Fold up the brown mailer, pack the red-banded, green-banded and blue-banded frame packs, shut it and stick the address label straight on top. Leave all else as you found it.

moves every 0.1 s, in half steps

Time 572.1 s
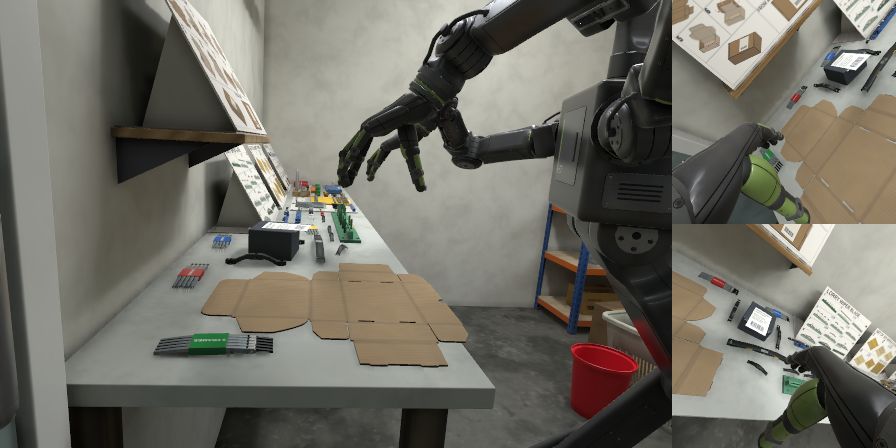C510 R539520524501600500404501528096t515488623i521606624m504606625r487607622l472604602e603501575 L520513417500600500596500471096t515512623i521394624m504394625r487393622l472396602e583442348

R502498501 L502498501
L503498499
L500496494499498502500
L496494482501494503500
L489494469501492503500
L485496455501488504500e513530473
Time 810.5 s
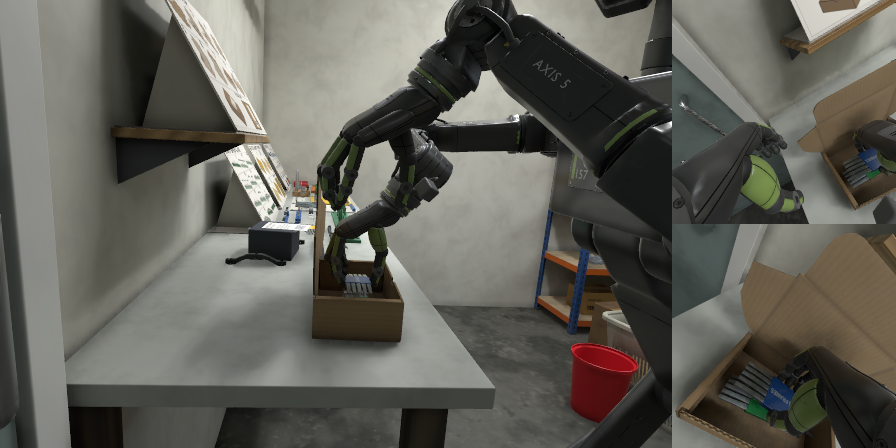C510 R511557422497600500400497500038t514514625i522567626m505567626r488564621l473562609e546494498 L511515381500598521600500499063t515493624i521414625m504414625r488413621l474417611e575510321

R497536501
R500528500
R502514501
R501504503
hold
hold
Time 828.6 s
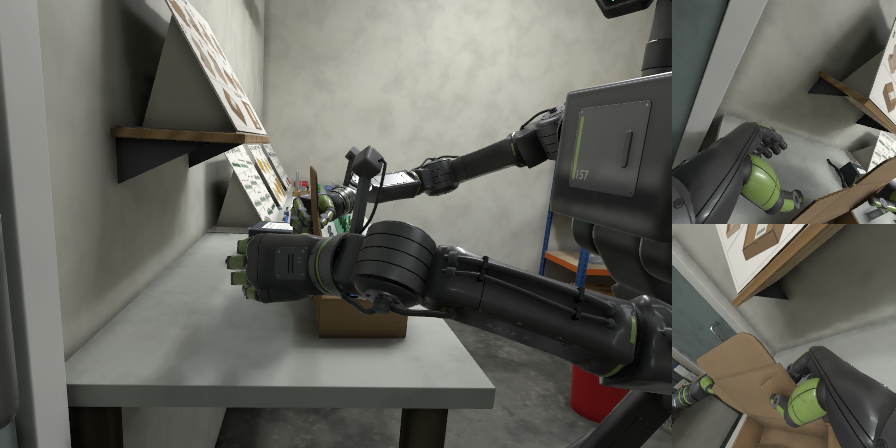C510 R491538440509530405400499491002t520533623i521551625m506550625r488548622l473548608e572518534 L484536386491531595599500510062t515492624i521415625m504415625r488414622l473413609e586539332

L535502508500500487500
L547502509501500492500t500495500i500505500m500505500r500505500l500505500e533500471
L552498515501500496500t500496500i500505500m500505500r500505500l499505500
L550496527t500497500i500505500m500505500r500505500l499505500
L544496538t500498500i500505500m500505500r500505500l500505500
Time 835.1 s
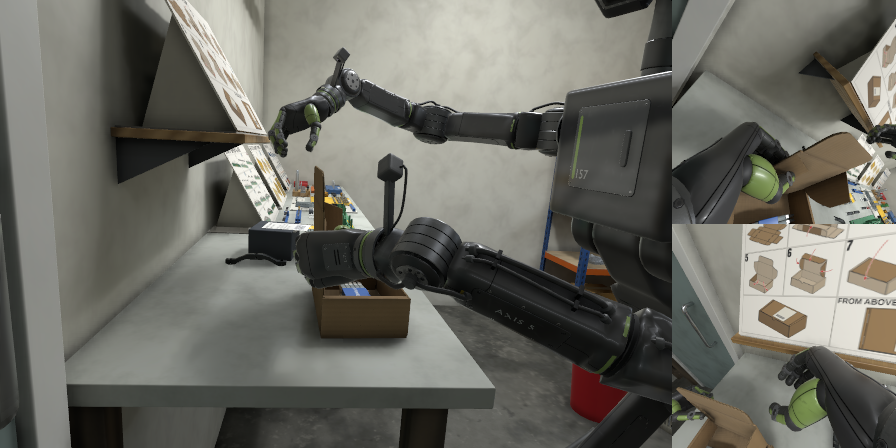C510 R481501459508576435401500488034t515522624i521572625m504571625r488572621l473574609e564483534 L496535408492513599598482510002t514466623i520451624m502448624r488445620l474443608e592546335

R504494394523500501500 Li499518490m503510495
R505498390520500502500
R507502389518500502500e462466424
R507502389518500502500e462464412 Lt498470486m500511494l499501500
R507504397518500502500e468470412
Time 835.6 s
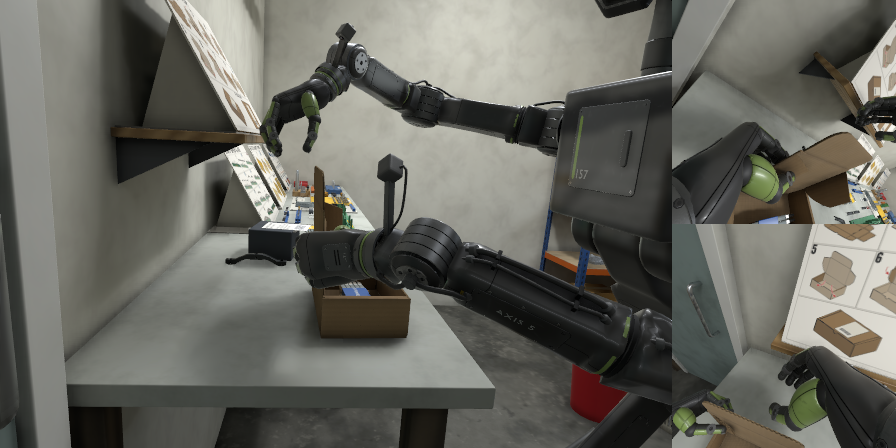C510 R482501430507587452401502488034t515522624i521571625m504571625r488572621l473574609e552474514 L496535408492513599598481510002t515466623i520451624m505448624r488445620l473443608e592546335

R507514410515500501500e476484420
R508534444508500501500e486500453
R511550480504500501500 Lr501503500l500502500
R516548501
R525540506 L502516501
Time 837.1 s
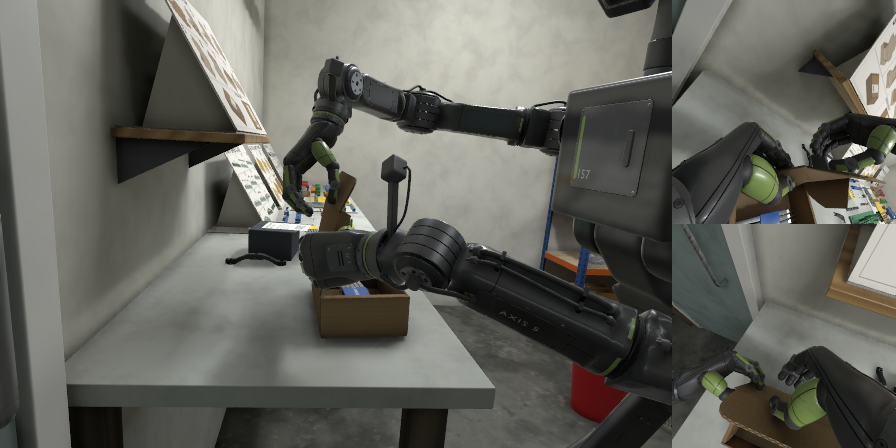C510 R495524419542583462409541490027t519530623i521571625m504571625r488572621l473574609e546480499 L497535408493513599598482509002t512473624i521458621m505451623r488446621l474442609e593546335

R503538499504498461500t492482502
R503536499506498464500t491482502
R504524499504498476500t491481502
Rt491481502 Li499507496
Rt490481502 L492512499
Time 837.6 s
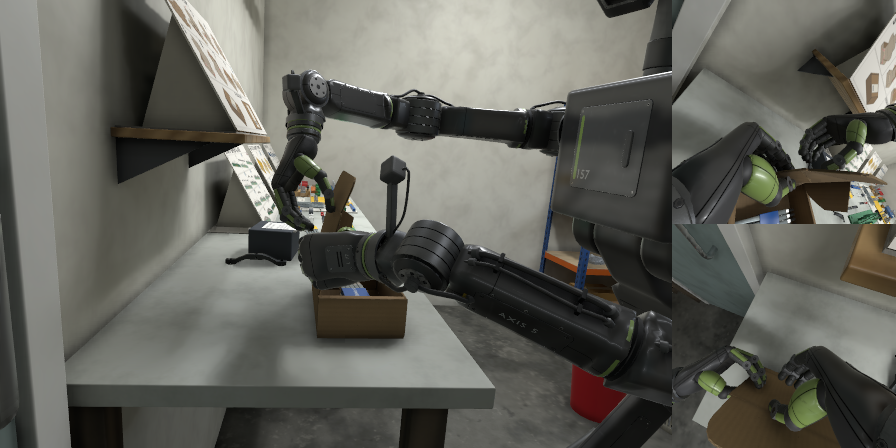C510 R494528418561571464422562491031t517525624i521571625m504571625r488572621l473574609e545484486 L497535408494513599598482508003t511474624i520460620m505452623r487446621l475442610e593546335

R512508502
Rt491482501
Rt491481500
R508506501
R497502503501502503500
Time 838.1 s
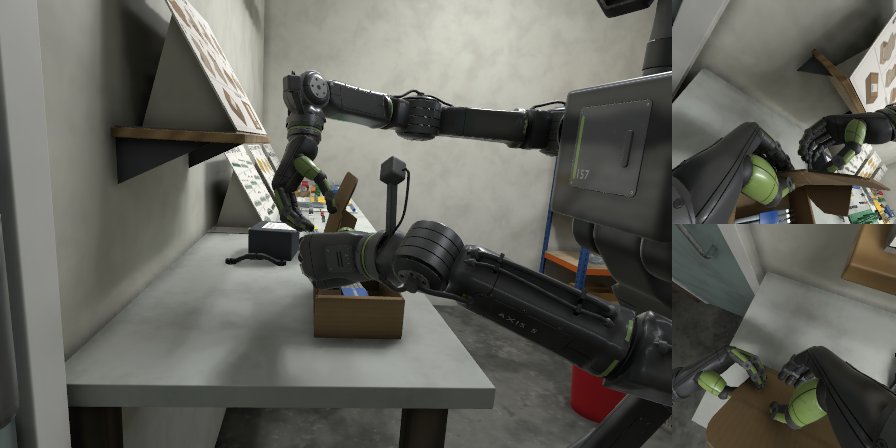C510 R494529418561571464422562492033t516524625i521571625m504571625r488572621l473574609e545484486 L497536409494513599598482508003t511474624i520460620m505453622r487445621l475441610e593546335

R486498504501506504500t491481499
R482488504499508510500t491481499e502484507 L492514497i499507496
R485474506497506516500t492484499 L497514497i499509495
R498458506498502525500 Lt507460482i499510494m500505497
R508448503498500533500t497491500 Lm500506496l498504499
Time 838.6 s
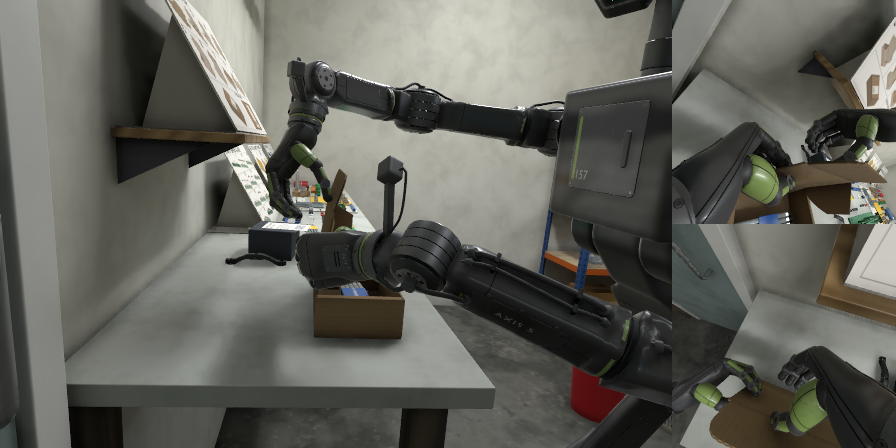C510 R490523419547579461413550496044t508513624i521571625m504571625r488572621l473574609e545479490 L496535408493512599598482509002t513472624i520458621m505451623r487445621l475441610e592546336

R512444502497500535500t501496500 L501514498t506461483i499512493
R515450501498500533500t503499500
R523466501498500531500t504502500
R533484502497500528500t504503500
R539492502498500527500t504503500 Lt505462483i499513492l499504499
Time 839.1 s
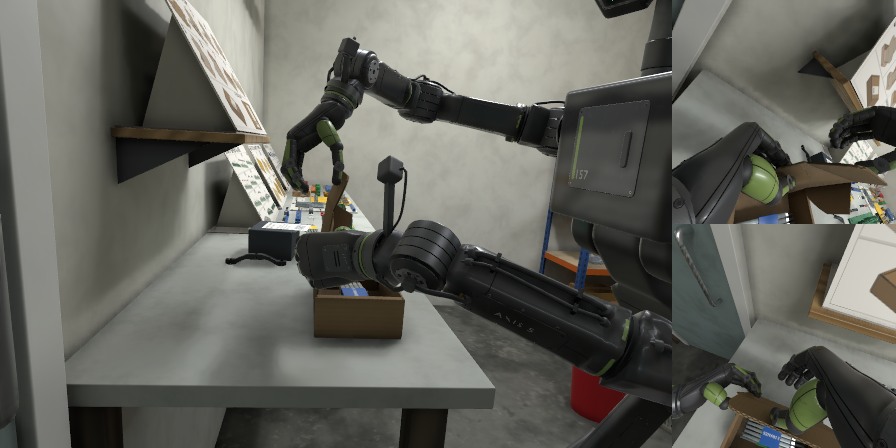C510 R494515420522589459403522495037t512519624i521571625m504571625r488572621l473574609e549473505 L496535408493512599598482509002t513472624i520457622m505451623r487445621l475441610e592546336

R540498501498500527500t504501501
R538504500497500528500e515490537
R536506499498498527500t503496501
R524508497499498515500t502493501
R509506497501500504500 Li499511493l500504499
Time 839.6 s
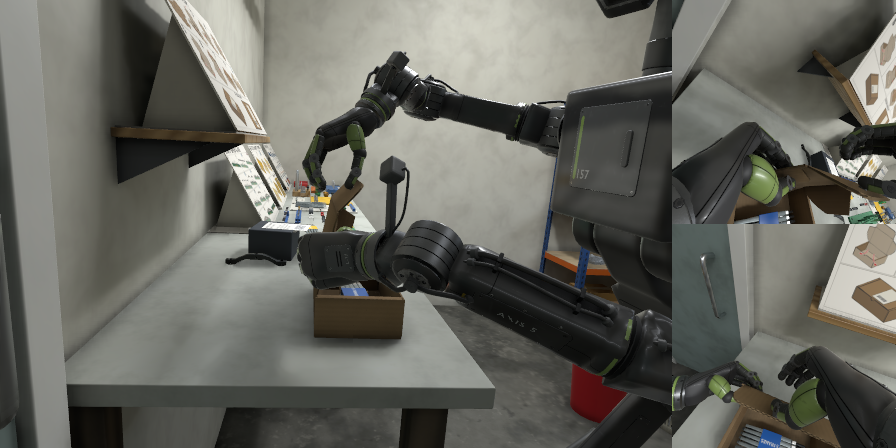C510 R501515420504591458400501495029t515528624i521571625m504571625r488572621l473574609e553471513 L497535409494513599598482509002t512473624i520459621m505452623r487445621l475441610e593546336

Rt502489502
Rt502488502 Ll499504499
Rt502487502 L497516497t505461483l499503499
R505506497499500502500 L497514497
R515514499498500512500t501486501
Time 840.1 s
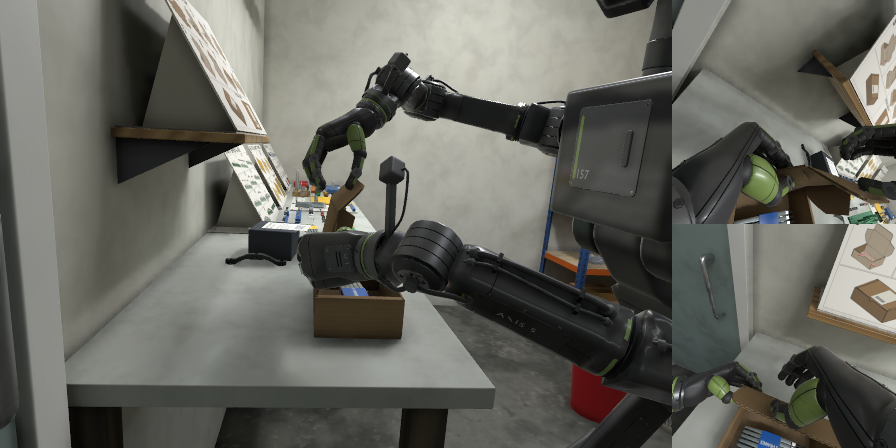C510 R501515420501591458400499495030t515526624i521571625m504571625r488572621l473574609e553471514 L497535409494512599598482509002t512473624i520459621m505452623r487445621l476441609e592546336

R523524499499500521500t501486501 Ll499502499
R520532498t501486501 Li499511493r501505498
R508534496500500500500t501486501
R497536497501500490500t500487501 Ll498502500
R490536499501500484500e494504487
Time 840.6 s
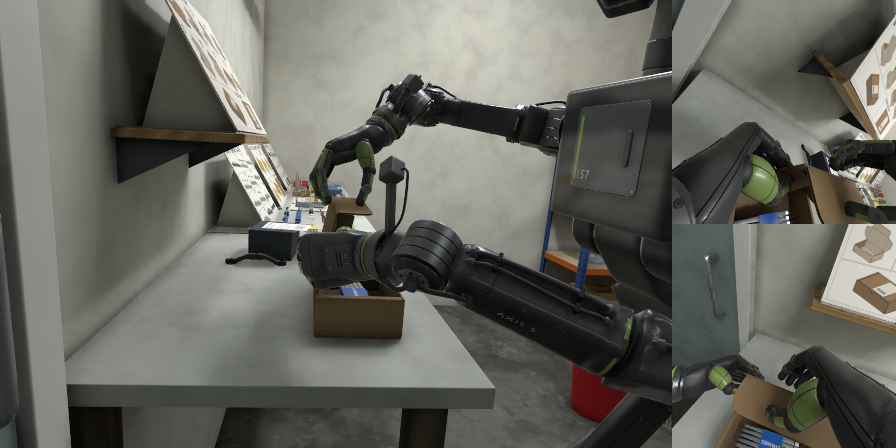C510 R504522420498590457400495495040t518517625i521571625m504571625r488572621l473574609e553475515 L497535408493512599598482509002t512472624i520458621m505451623r488445621l475440609e592546336

R489530501501500477500t497493500e492504485 Li499512492
R487522500503500472500t496497500e492500480 Li499513492l499503499
R487520500504500468500t496500500e489504475
R489516501502500467500t496503500
R489516501502500467500t495506500
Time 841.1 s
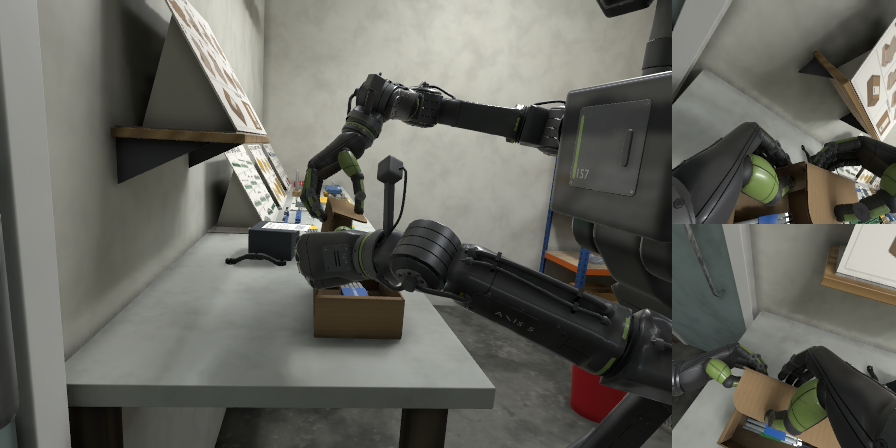C510 R502527420523588459403523495044t517512625i521571625m504571625r488572621l473574609e550475510 L496535408493512599598481509002t512471624i520457621m505451623r488445621l475440609e592546336

R489516503502500467500t497505500i500498500m500499500 L501516498
R489518503502500467500t499513498i500494499m500497499r500499500l500494500 Li499515490l499501500
R489518501504500470500t499511498i500496499m500498499
R493514502502500482500m500499500 Lt504463483
Rm500498500l500499500
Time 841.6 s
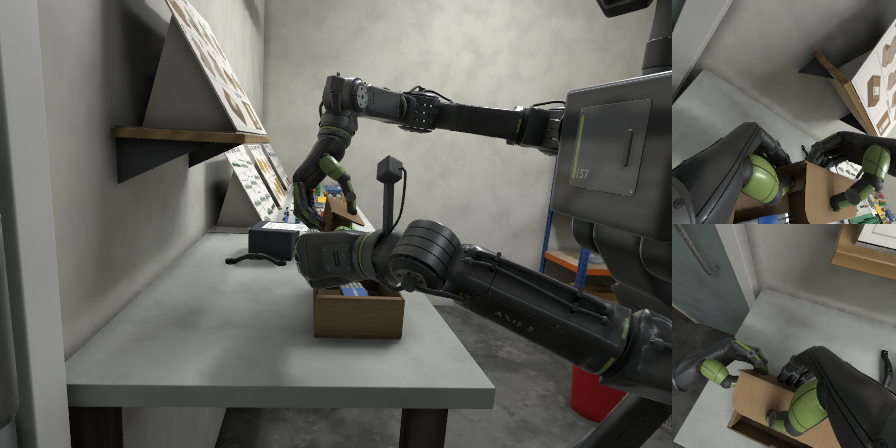C510 R500529420543581460411545495041t516513624i521567625m504571625r488572621l473568609e547479503 L496535408493512599598481509002t512471624i520457621m505451623r488445621l475440609e592546336

Rt500509499
R502506501501502498500
Rl499500500 Lt503463484i499516490m500507496l500502499
R502506501501500498500
hold
Ll499500500
L503514499t501471490i499512493m500505497r500504499
R501508503 L505510497t500490498i500504498m500502499r500501500l499500500
R501510503 L505506497t500501500i500499500m500499500r500499500l500499500
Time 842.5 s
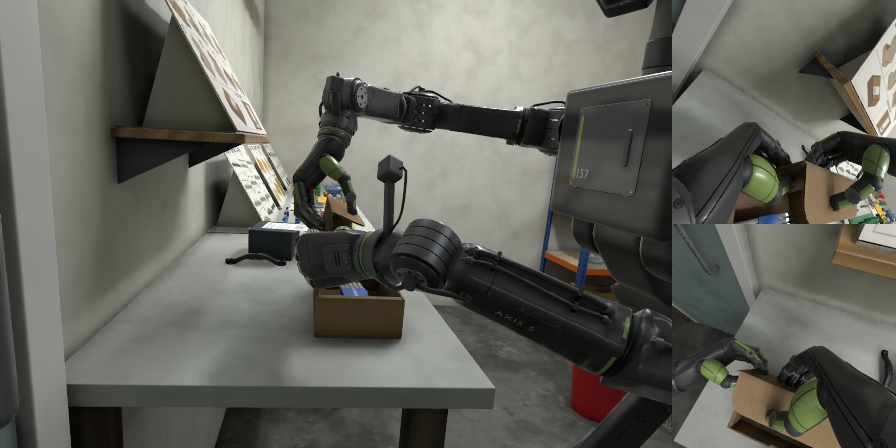C510 R500530420543581460411545495041t516513624i521567625m504571625r488572621l472569609e547479502 L496535408493513599598481509003t512472624i520456622m505450623r487444622l475440609e592546336

L504504499t500503499i500497500m500497500r500497499l500497500
Rt501510499m500499500 L504504499t500504499i500495500m500495500r500495500l500496500
L509502499t501508500i501481503m500487501r500492500l499490500
Rr499499500 L513500500t502505500i500476502m499484501r500489500l498492500
Rt500508500l500499500 Lt503503500i500483502m499489501r500493500l498496500
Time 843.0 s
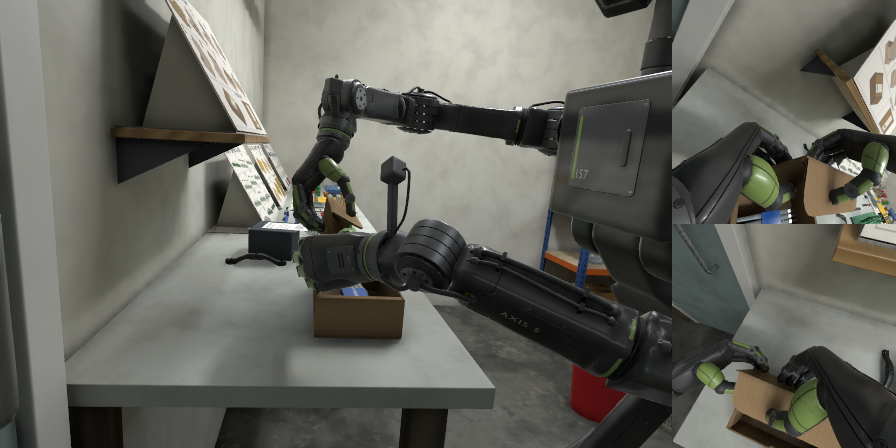C510 R500530420543581460411545495040t517514624i521567625m504571625r488572622l472569609e547479503 L498536408493514599598480510028t513480624i521438624m505437624r487434622l475430609e594546335

L503498497t503500501i500494501m499495501l498499500
L504498468t503499501
Rr500498500 L509496434t503497501
Rt500508499 L511496417t501494500r500503500l500503500
R504504501 L511496422497500501500t500489498i500503499m500502499r500500499l500500501
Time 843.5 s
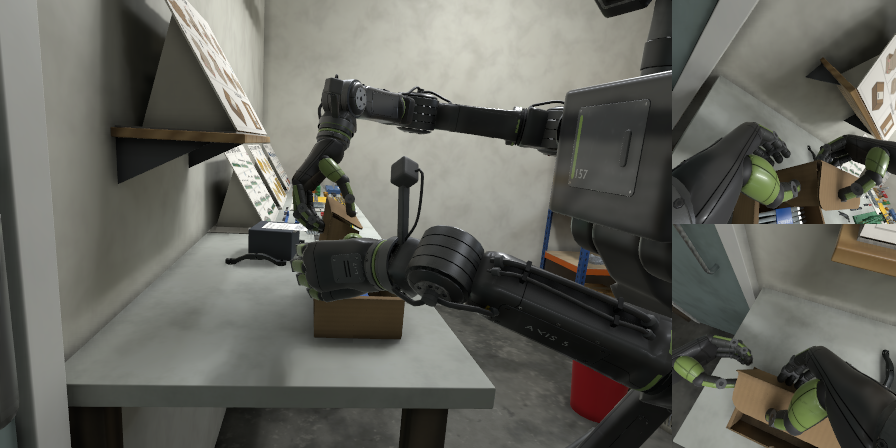C510 R500530420543581460411545495040t517514625i521567625m504571625r487572622l473568609e547479503 L499536396492514599598480510032t517479625i521432625m504432625r487432622l473430609e598545329

L513498429493502502500t499496499i500500501m500500501r500499500l500499500
L513494435489502503500t499493499i500502500m500502500
L514492446484504503500t499502500i500499500m500499500
L517490455477504505500t499503501i500499500m500499500
L520488460471504505500
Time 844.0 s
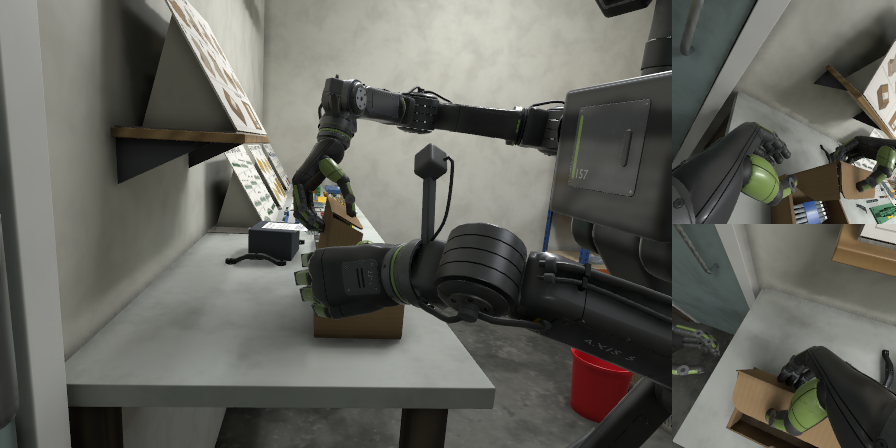C510 R500530420543581460411545495040t517514624i521567625m504570625r487572622l473568609e547479503 L502536379494526596598485510026t515473624i521432625m504432625r487431622l473429609e602539320

L520486466468506506500
L520486471466508508500
Rr500497499 L521486473466506508500
Rm499499500 L521486473466506506500
L522486471466506506500
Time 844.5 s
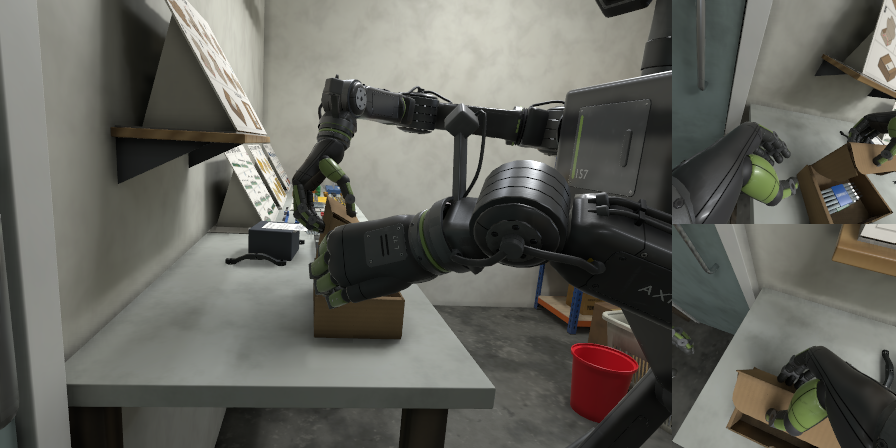C510 R500530420543581460411545495040t516514624i521567625m504571625r487572621l473568609e547479503 L508534370496554584599494508028t515475624i521432625m504432625r487431622l473429609e604530311

Rr500498500 L522486471466506508500
L519488475468506506500
L513492485480504504500
L505496497
hold
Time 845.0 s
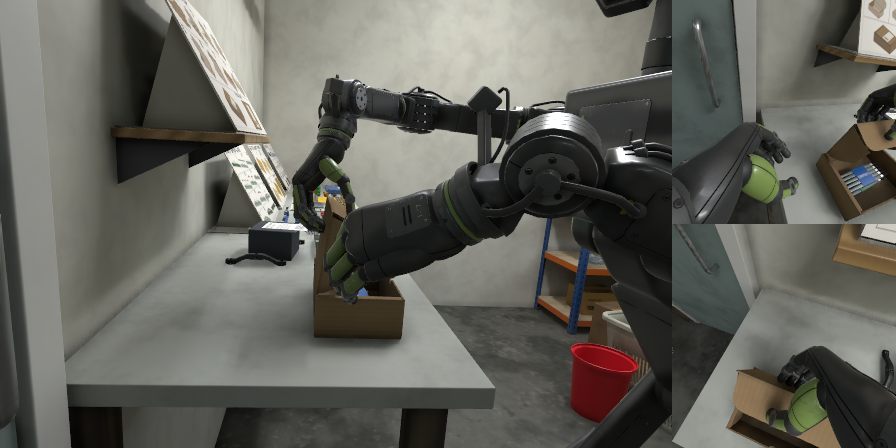C510 R500530420543581460411545495039t516514624i521567625m504571625r487572622l472568609e547479503 L511532364496571570600500505028t515475624i521432625m504432625r487431622l473429609e606523307

hold
hold
hold
L503496505
hold
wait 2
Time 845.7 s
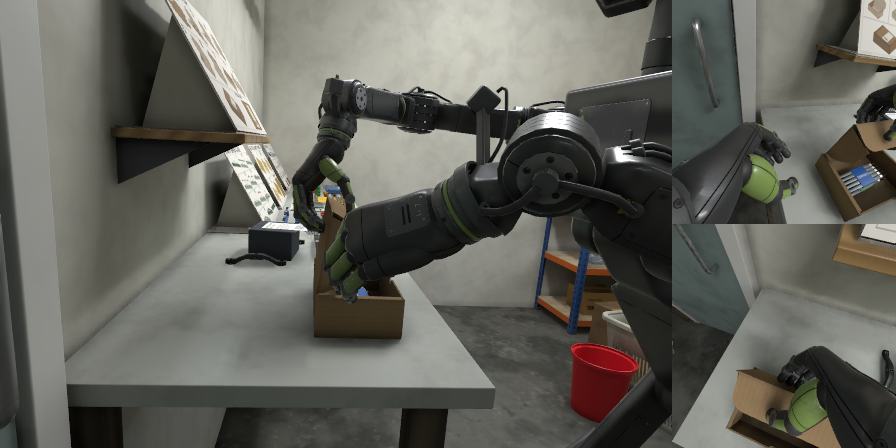C510 R500530420543581460411545495039t516514624i521567625m504571625r487572622l472568609e547479503 L511532364496571571600500505028t515475624i521432625m504432625r487431622l473429609e606524307

R518508504499502515500
R532512504499502529500
R540514505499500535500e517482544 L503496503
R540518505499500535500
R539520504497502535500r500498499
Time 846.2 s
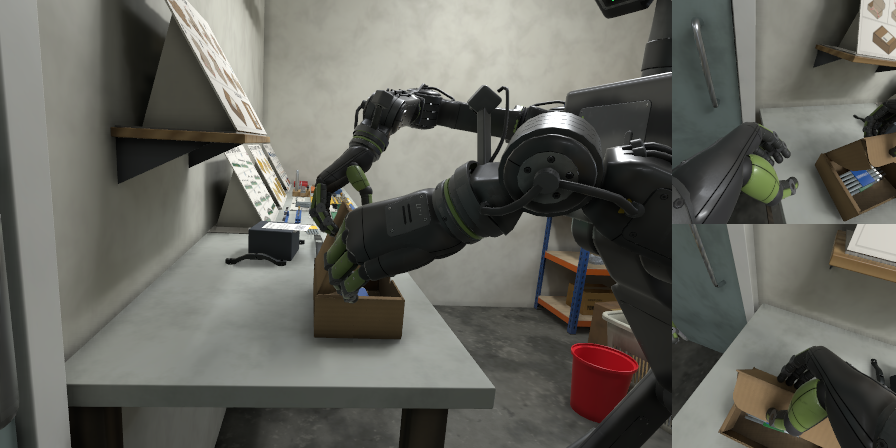C510 R507533420519590459402518495039t516515624i521567625m504571625r488572621l473568609e551476512 L512532364496571571600500505028t515475624i521432625m504432625r487431622l473429609e606524307

R536524506497502535500m500498499
R534526505497500535500
R532528504499500535500m500498500r500499500
R530530504497502535500
R528532503497502535500e499550504
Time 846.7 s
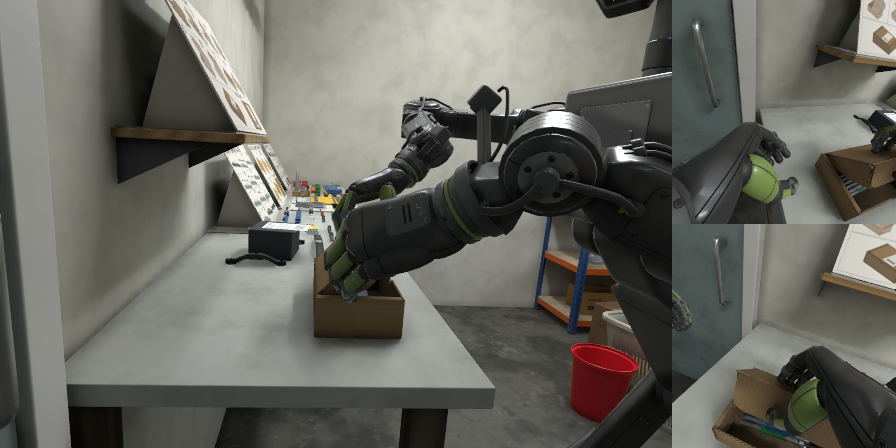C510 R514539420488590458401484495039t516515624i521567625m504571625r488572621l473568609e553482517 L512532364496571571600500505028t515475624i521432625m504432625r487431622l473429609e606524307

R526534504497502535500e500552500 Le497502501
R522536503497500535500e499558497 Le501494498
R520536502497500535500e501562496
R516534503496502532500e502558494
R514534503497502528500
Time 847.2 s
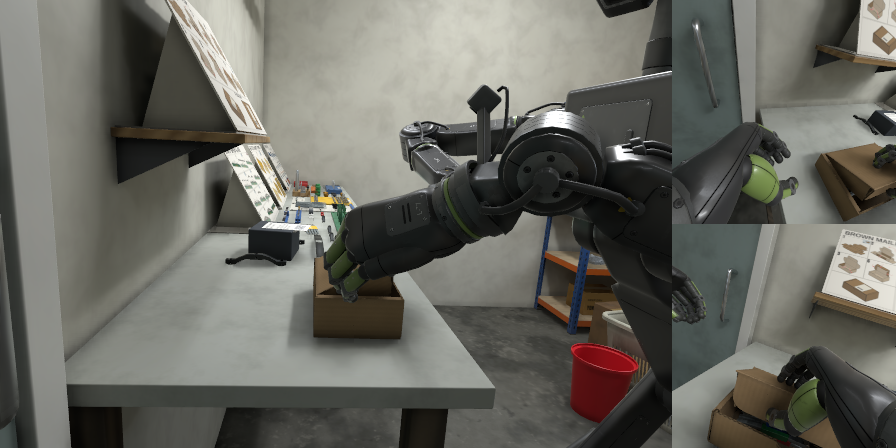C510 R519546421460580456412453495039t516515624i521567625m504571625r488572621l473568609e553496517 L511532364496571571600500505028t515475624i521432625m504432625r487431622l473429609e606523306

R512530502498500527500t499509499i500499500m500495499l499499500
R506520502499500516500
hold
R499504502
hold
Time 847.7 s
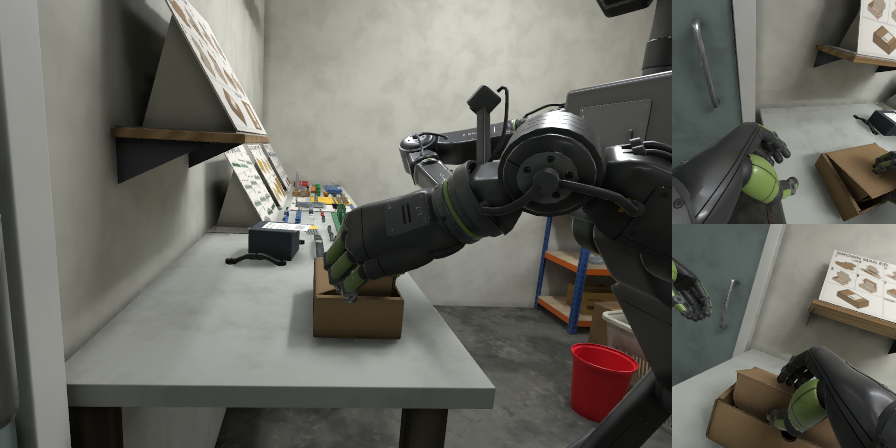C510 R520549421452576456417444495038t516515624i521566624m503571625r488572621l472568609e553503515 L511532364496571571600500505028t515475624i521432625m504432625r487431622l473429609e606523306

R499504502499502496500t500506500m500496499
R500506500505504485500t500502500m500499500r500499500
R500506500511506472500t501500500m500501500r500501500l500501500
R501506498514506465500t500501500m499500500r500499500l500501500e485462480
R501510498515506461500m500499500r500499500
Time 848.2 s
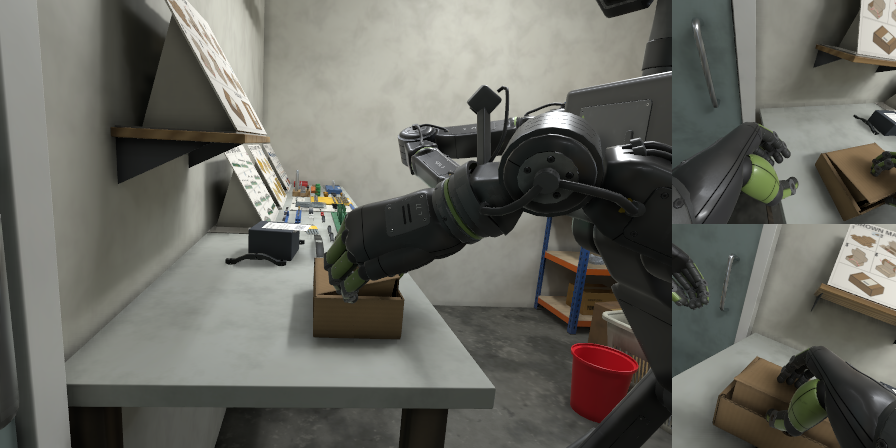C510 R521550420466587464408462495040t516514624i521566624m503573625r488574621l472568609e551498513 L511532364496571571600500505028t515475624i521432625m504432625r487431622l473429609e606523306

R500510500515506461500
R502510501516506463500l500499500
R509498505519504475500r500497499
R520484511520504485500m500497500e490462478
R529482514519504494500t500503500i500502500m500499500r500501500l500501500e490466478
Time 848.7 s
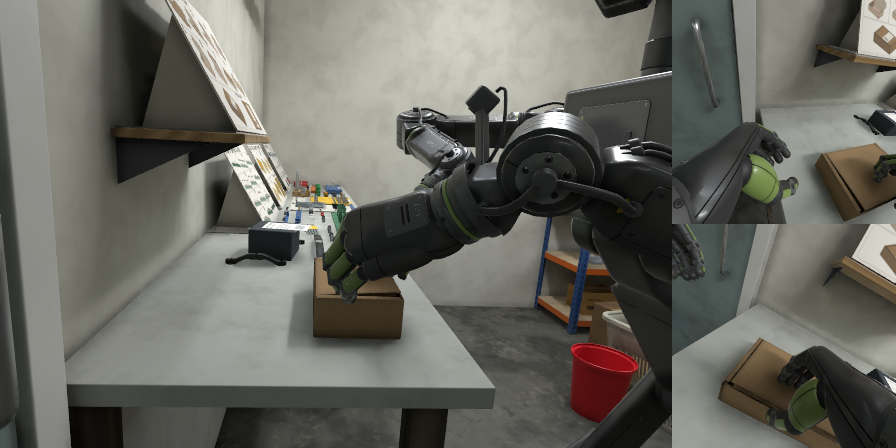C510 R524550422487597480401486495039t516515625i521566624m504571625r488572621l472568609e549489508 L511532364496571571600500505028t515475624i521432625m504432625r487431622l473429609e606523306

R532490513515502499500t500505500i500506501m500502500l500509500e494478479
R527504507l500508500e496498486
R518512504t499503500i500504501
R508520503i500502500
R503520503
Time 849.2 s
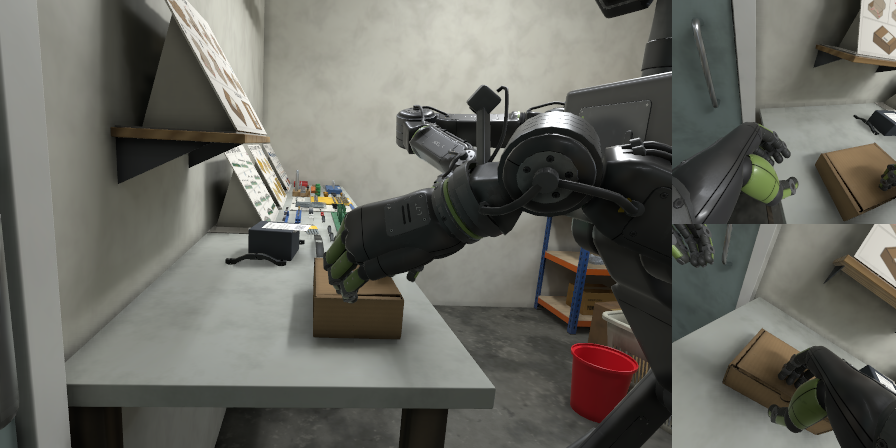C510 R529553423487598485401486495038t515520625i521573625m504573625r488573621l472576609e548488505 L511532364496571571600500505028t515475624i521432625m504432625r487431622l473429609e606523306

R504514501
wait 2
R501504503m501500501
hold
R501508503
R502512501m500501501
R504516501
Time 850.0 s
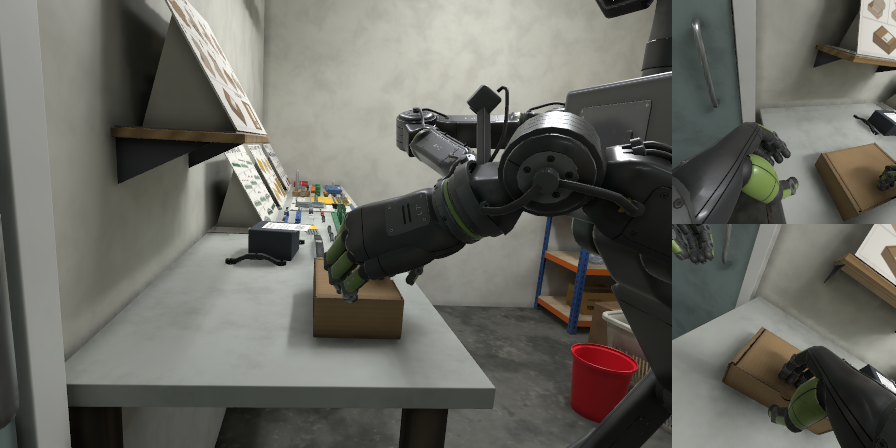C510 R529554423486598485401485495038t515520625i521573625m504572624r488573621l472576609e548490505 L512532364496571571600500505028t515475624i521432625m504432625r487431622l473429609e606523306

R504516501m500502502
Rm500502503
R504516501
R504518501
Rm500503504
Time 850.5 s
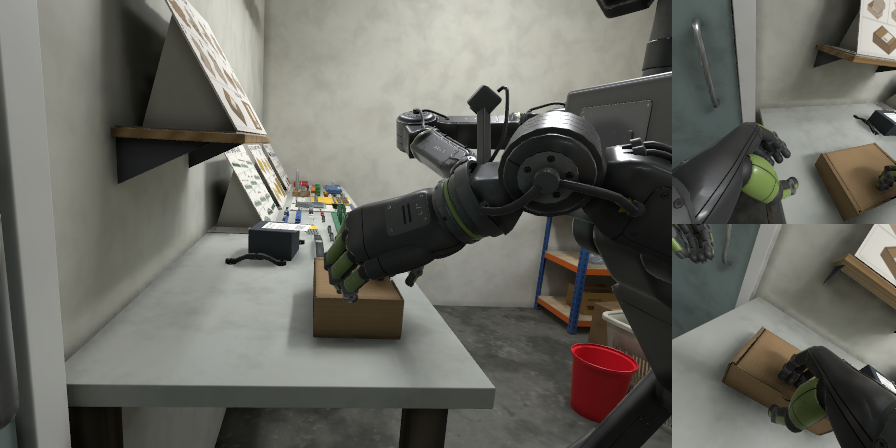C510 R529555423485598486401484495037t515520625i521573625m504572624r488573621l472576609e548490505 L511532364496571571600500505028t515475624i521432625m504432625r487431622l473429609e606523306

Rm500504504
R506518502
Rm500505504
hold
R504518501500500494500
